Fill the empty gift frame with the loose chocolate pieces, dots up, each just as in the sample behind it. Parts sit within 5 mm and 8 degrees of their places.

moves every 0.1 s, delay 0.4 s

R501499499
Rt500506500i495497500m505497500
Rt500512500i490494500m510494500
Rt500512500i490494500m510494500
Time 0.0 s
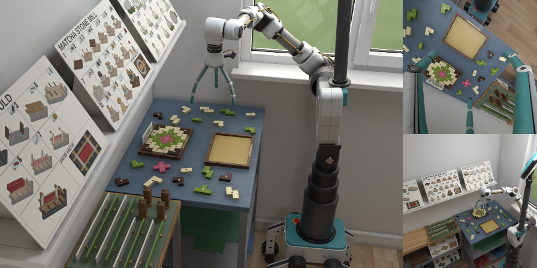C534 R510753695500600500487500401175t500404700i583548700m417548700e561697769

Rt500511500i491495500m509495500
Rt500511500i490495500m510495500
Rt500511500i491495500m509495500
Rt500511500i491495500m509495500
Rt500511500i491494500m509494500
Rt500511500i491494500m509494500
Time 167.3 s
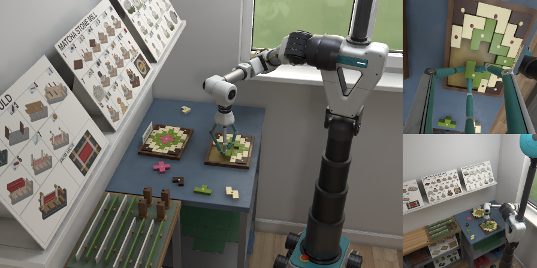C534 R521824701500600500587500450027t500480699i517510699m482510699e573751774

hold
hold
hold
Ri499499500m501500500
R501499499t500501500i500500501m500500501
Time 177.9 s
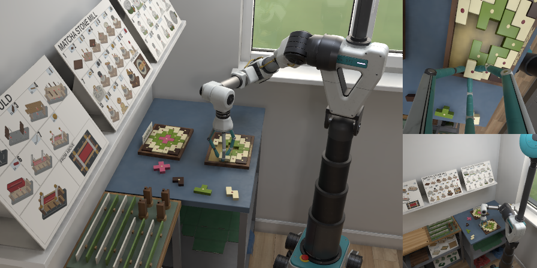C534 R519823689501600499590499456027t500480699i517510700m483510699e565759766

hold
Rt500502499i496499499m503498499
Rt500501500i499500500m501499500
Rt500499500i501500500m499500500
Rt500498500i501500500m499501500
Rt500498500i502501500m498501500
R501498499t500497500i502501500m498502500
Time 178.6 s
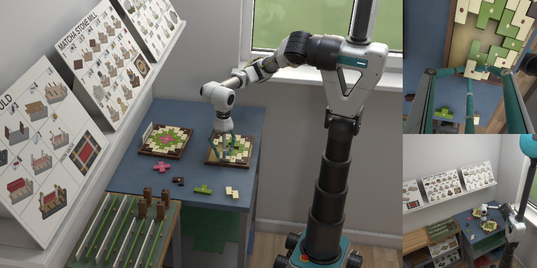C534 R520823689501600499590499456027t500480699i517510700m483509699e566759766

R501494499t500496500i504503500m496503500
R500491499
R495491496500503500500t500498500
R489494491500507500500
R475497481500514500500e467499485
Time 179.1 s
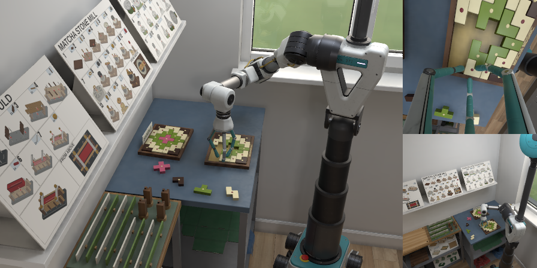C534 R520823689501600499590499456032t500477699i520511700m481511700e566759766

R461498471501521500500e452498476
R447499461501529500500e436492468
R436499453501534500500e435498455
R431499449501538500500e432492450
R429498448501538501500e437493445
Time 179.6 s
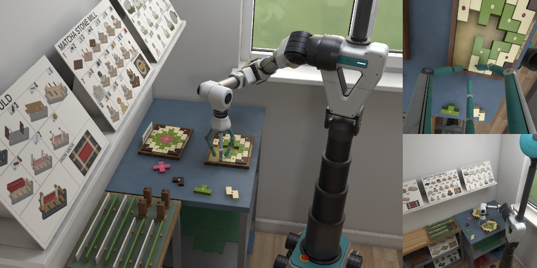C534 R517821687501600498587498451039t500474699i523513700m478513700e562760764

R433498452501537501500
R440500457500533501500
R454503467500526501500
R468507476500518501500
R482507486500511502500
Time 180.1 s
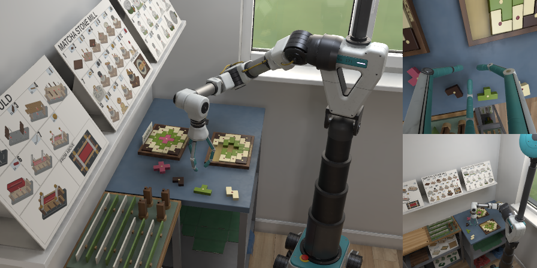C534 R494822671501600500559499419039t500474699i523513700m478513700e537758748

R492506493
R498504498
hold
hold
hold
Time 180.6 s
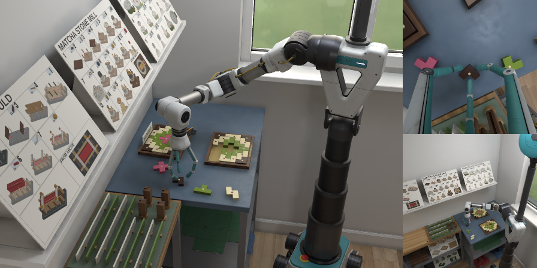C534 R475824658501600501529500404039t500474699i523513700m478513700e526758732

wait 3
R502498501
hold
hold
R502503501
R502507500
R502511500
R501510500
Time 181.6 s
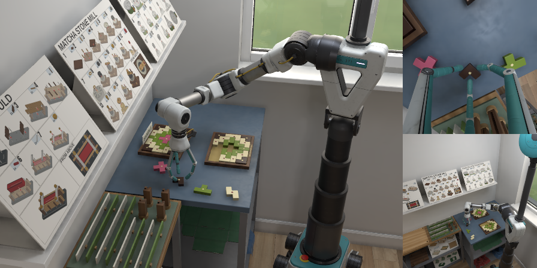C534 R475825658500600500528500404039t500474699i523513700m478513700e526759731

R501507500
hold
hold
hold
hold
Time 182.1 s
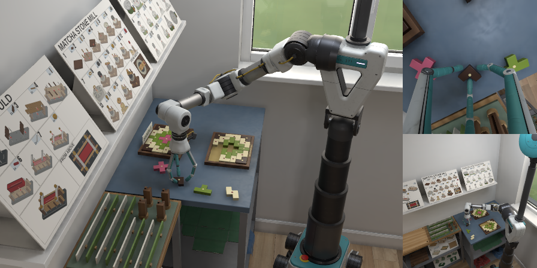C534 R475828658500600500528500404039t500474699i523513700m478513700e527760731

Rt500505500i495497500m505497500
hold
Rt500505500i495497500m505497500
Ri497498499m503498499
Rt500503499i495497498m505497498
Rt500504499i495497498
R502493501
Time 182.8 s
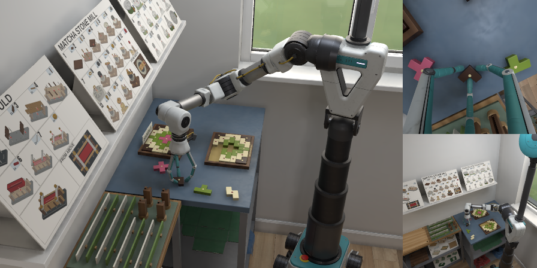C534 R475829658500600500528500404031t500478699i519511700m481511700e527760731

R502483501i496498499m504498499
R502475502500497500500
R504473503500492500500
R508477507500482500500
R513484513500469500500
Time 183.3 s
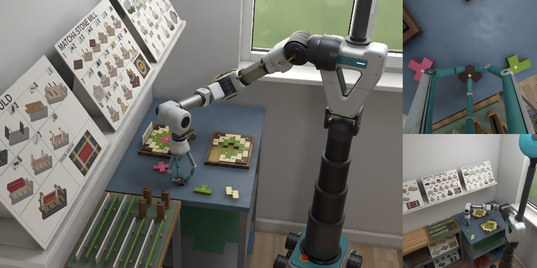C534 R475829658500600500528500404027t500480699i517510699m483510699e527760731

R519489518500456499500e501481527
R523494524500445499500e504478533
R526496526500437499500e506476536
R528497528500433500500
R529498528500431500500
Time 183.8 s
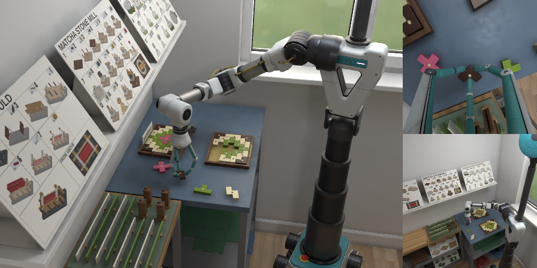C534 R476821660500600500541500409027t500480699i517510699m483510699e525756735

R529498528500430500500
R529498528500430499500
R529498528500430499500
R529499528500430499500
R528499528500430500500e522487529
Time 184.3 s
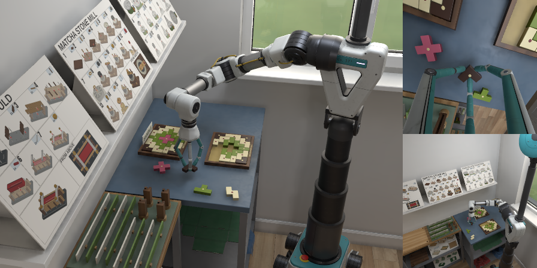C534 R485820669500600500594500465027t500480699i517510699m483510699e528747748

R528499528500430500500e529498528
R528498528500431500500e537509527
R527499527500433500500e540516522
R525499525500438500500e540518519
R521502521500448500500e535515515
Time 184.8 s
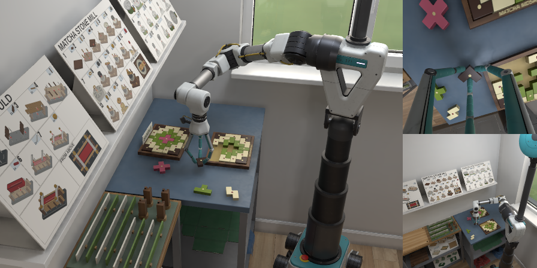C534 R495820678500600500590500544027t500480699i517510699m483510699e533737760

R516503515500461500500e527513510
R511505510501474500500e520513505
R506504505e515515501
R503503502e510513498
hold
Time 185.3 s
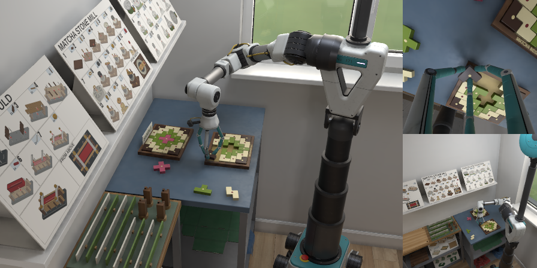C534 R505820689500600500517500598027t500480699i517510699m483510699e547742768

R501500500500499500500
hold
hold
R501499499
hold
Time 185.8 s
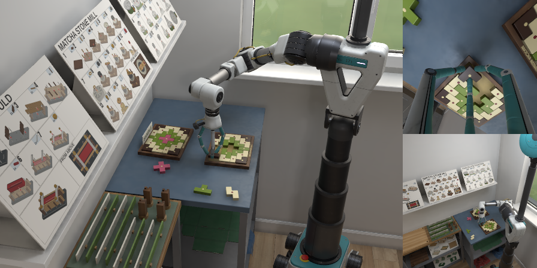C534 R508821692500600500495500600027t500480699i517510699m483510699e553747769

hold
hold
hold
R500499498
Ri495499499m504497499
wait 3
R501500499500500499500
R500501499500501498500
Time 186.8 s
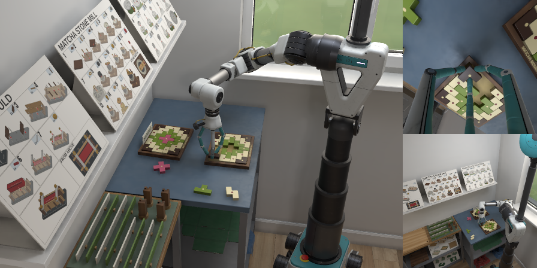C534 R508822692500600500494500600027t500480699i517510699m483510699e553747769

R500502500i497497499
R500503500500501498500
R501505500
R502506499
R501505499500499500500
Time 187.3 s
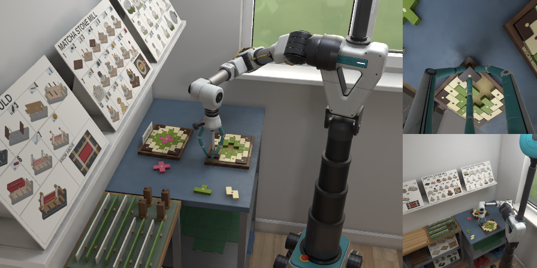C534 R508822691501600500495500600027t500480699i516511699m482510699e552747768

R501503498500498500500
hold
hold
hold
hold
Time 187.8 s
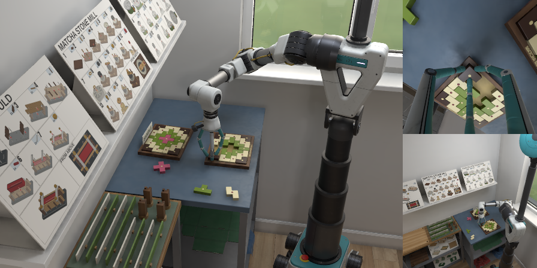C534 R508824691503600500495500600027t500480699i517510699m483510699e552748768

Rt500502500i498499500m503499500
Rt500499500i500500501m500500501
Ri501500500m499500500
Rt500498499i501501499m498500499
Rt500498500i502501499m498501499
R501498500t500497500i503502500m497502500
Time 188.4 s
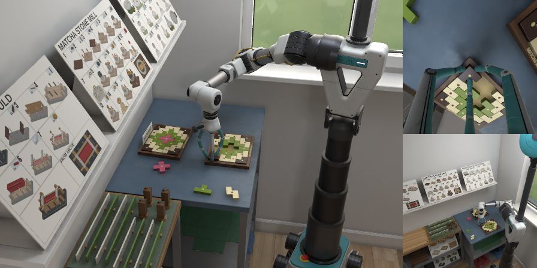C534 R508825691503600500494500600027t500480699i517510699m483510700e552748768

R501492500t500496500i504502500m496503500
R502487499t500497500m497502500
R503487494500503500500i502501500
R506491487500506500500
R511495473500512501500t500499500
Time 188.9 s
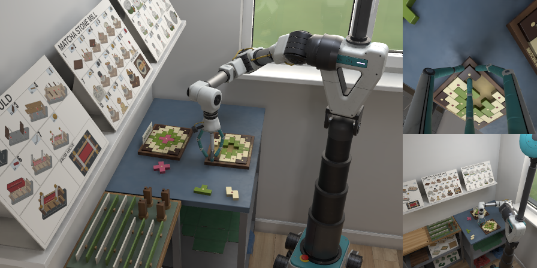C534 R507824691503600500494500600034t500476699i520512699m479511699e552748768

R517497459500517501500
R523498445500524501500
R527499436500528501500
R530498429500531500500e466524451
R531498427500532501500e457514447
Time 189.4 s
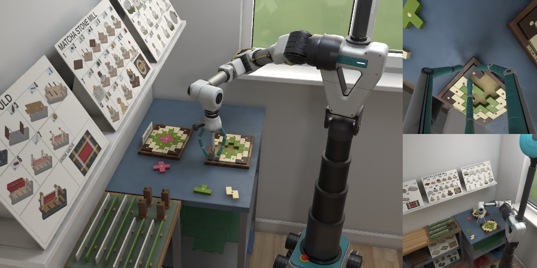C534 R509821687502600500501500600039t500474699i522513699m477513699e550748767

R531498426501533501500e454509442
R531499428501533500500e456506439
R529500433500532500500e464507439
R526501440500528500500e473507444
R520504454500522500500e486510456
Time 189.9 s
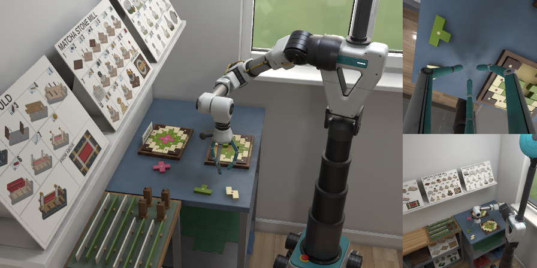C534 R518821665501600499533500594040t500473699i522513699m477513699e539757751

R515507467500516500500e496512469
R510509481
R506508491
hold
hold
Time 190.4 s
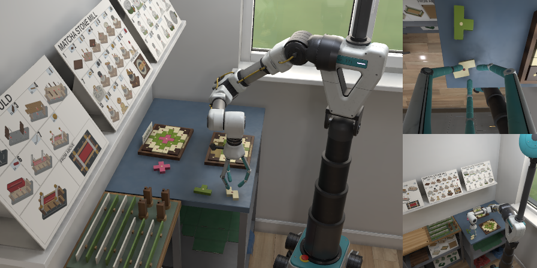C534 R528822639500600501568499573040t500473699i522513699m477513699e526760728

hold
hold
hold
hold
hold
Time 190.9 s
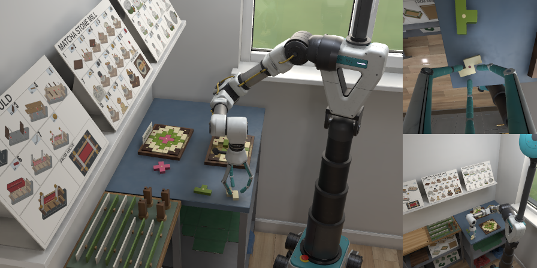C534 R529825635500600501572499569040t500473699i522513699m477513699e526763723

hold
R501499501
hold
hold
R502498501
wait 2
R501504500
R501509499
R501512499
R501511500
R501507500
hold
